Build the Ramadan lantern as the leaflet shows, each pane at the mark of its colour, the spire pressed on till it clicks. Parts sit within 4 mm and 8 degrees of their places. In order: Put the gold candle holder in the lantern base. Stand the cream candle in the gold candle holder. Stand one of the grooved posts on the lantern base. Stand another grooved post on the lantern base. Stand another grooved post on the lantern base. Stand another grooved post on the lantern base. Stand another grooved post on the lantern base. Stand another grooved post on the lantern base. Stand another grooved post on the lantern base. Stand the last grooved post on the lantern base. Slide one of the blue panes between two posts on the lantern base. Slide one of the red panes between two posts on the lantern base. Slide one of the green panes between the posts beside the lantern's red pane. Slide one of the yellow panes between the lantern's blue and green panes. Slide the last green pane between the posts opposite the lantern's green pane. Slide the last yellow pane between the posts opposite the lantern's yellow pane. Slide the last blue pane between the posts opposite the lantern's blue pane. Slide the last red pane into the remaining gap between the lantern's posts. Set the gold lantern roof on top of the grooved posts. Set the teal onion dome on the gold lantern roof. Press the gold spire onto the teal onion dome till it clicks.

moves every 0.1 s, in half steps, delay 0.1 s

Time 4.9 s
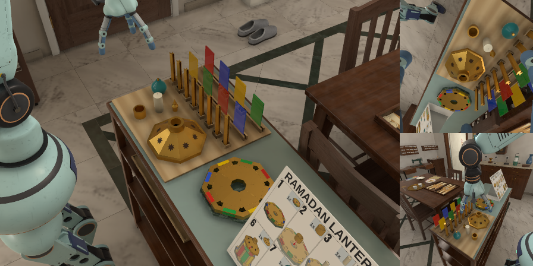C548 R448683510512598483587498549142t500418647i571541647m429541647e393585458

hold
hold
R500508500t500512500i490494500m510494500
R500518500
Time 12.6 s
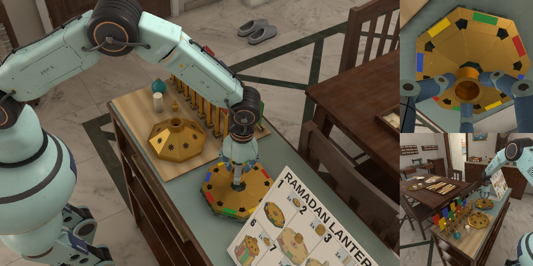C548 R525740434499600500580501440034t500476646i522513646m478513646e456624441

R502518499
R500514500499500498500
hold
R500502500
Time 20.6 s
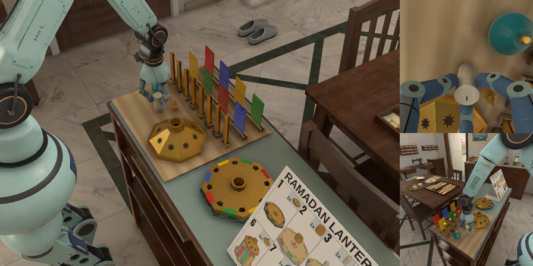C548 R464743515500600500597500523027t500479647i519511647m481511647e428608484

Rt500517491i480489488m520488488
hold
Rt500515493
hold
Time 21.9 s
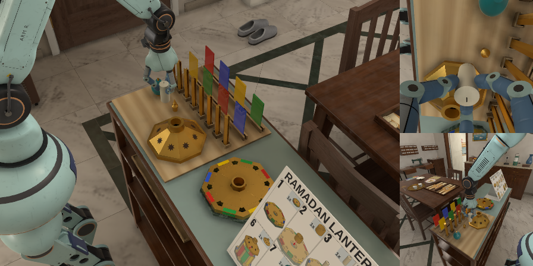C548 R475720501500600501600500508024t500481646i517510645m482511646e422596467

R579482398498532501500
R578492396498532501500
R576500397497530499500
R578504396499530498500
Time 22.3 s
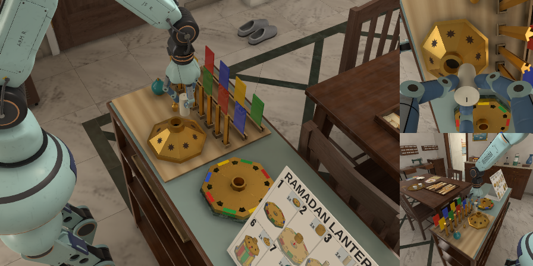C548 R492716479499600501599501484024t500481646i517510645m482511646e429598459

R580510395499530498500
R579516398499530498500
R575522400497530499500
R573526401497528499500
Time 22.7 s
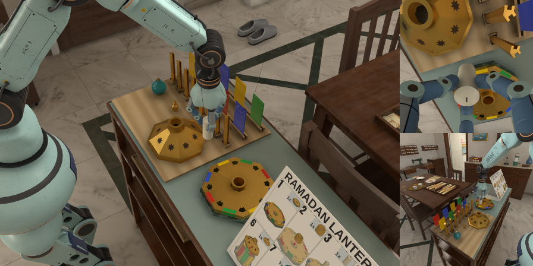C548 R507718459500600501594501465024t500481646i517510645m482511646e437604452

R569530410499522498500i481491490
R558530424499516498500
R543528443499510498500
R530526461499506498500
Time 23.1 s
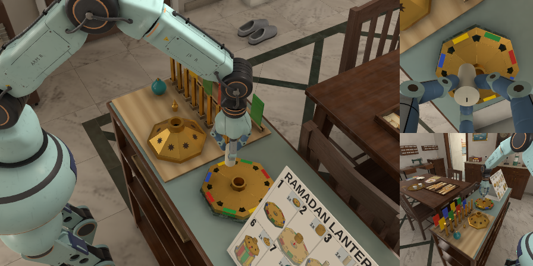C548 R521724439499600501586501449024t500481646i517510645m482511646e449614443

R518524478
R510522488
R504518496
R502514499499500498500
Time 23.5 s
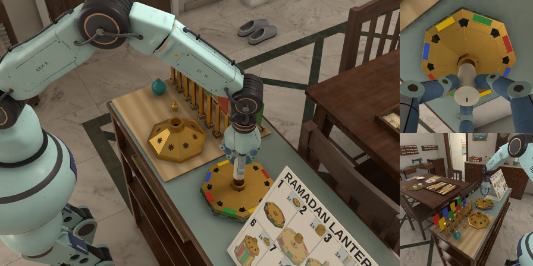C548 R526729433500600501585501447024t500481646i517511645m482510646e453620440

hold
R500502500
hold
hold
R500502500t500514494m520489488
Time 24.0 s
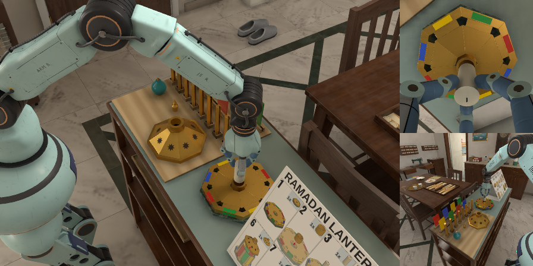C548 R526731433501600501585500447024t500481646i517511645m482510646e454620440

R500506500
R500510500
R501510502
R501510502499500503500
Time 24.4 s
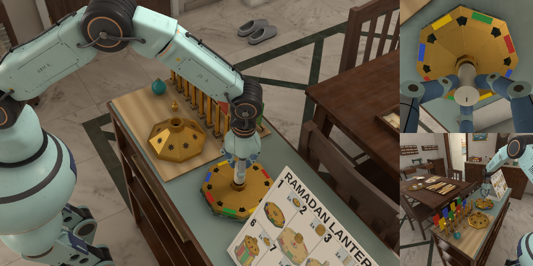C548 R526732433501600501585500447024t500481646i517510645m482511646e454621440

R500508500
R500508500500500500500
R500508500
R500510500
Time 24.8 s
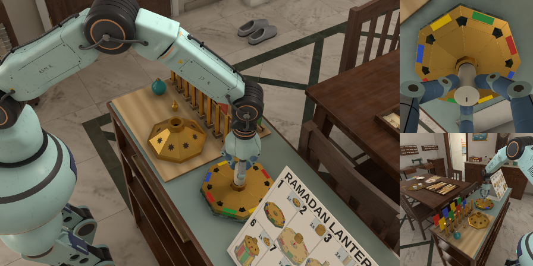C548 R526734433500600500585500447024t500481646i517510645m482511646e455623440

R500510500
R500510500
R500510500
R500510500
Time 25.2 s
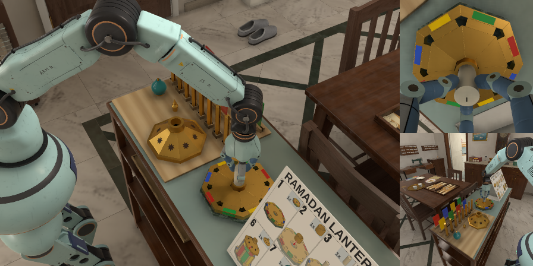C548 R526736433500600500585500447024t500481646i517510645m482511646e456623440

R500510500
R500510500
R500508500
R500508500
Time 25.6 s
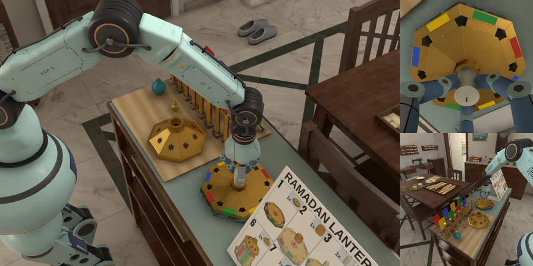C548 R526739433500600500585500447024t500481646i517510645m482511646e457625440

R500510500
R500510500
R500508500
hold
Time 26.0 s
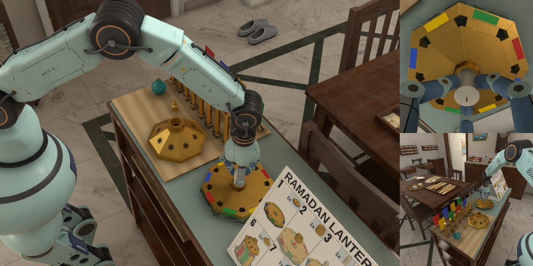C548 R526741433500600500585500447024t500481646i517510645m482511646e457626440

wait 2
Rt500507497i490495496m511494495
Rt500501500i499500500m501500500
Rt500498500i502501500m498501500
Rt500496500i503502500m497502500
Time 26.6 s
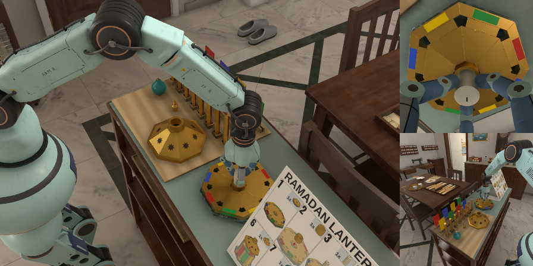C548 R526741433500600500585500447026t500480646i518511646m481511646e457626440

Rt500492500i506503500m494503500
Rt500492500i507504500m494503500
Ri505502500m496502500
Rt500498500
